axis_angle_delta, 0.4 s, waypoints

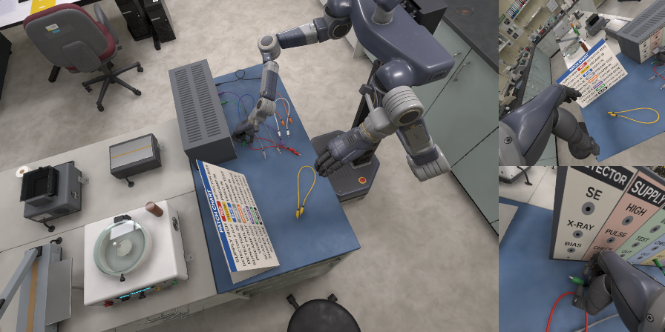R 609 26 865, 11 24 -97, 90 -44 -1, 11, tips 17 29 107, 18 65 108, 6 43 74, -10 40 66, -21 39 60. L 377 433 1260, 0 0 -100, -100 0 0, 96, tips 15 12 123, 21 -106 124, 4 -106 125, -13 -107 122, -28 -104 102. Base. Camera 642 760 1994, -2 -47 -88, -95 27 -12

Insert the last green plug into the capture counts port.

right position: 0.0 0.1 -1.0; rotation: 0.39 -0.90 -0.20 0.2; gripper: 1.1; index: 0.0 0.0 0.0; middle: 0.0 0.0 0.0; ring: 0.0 0.0 0.0; little: 0.1 0.0 0.0
left position: 0.0 -0.1 0.1; rotation: 0.41 -0.91 0.02 0.1
base: 0.0 0.0 0.0
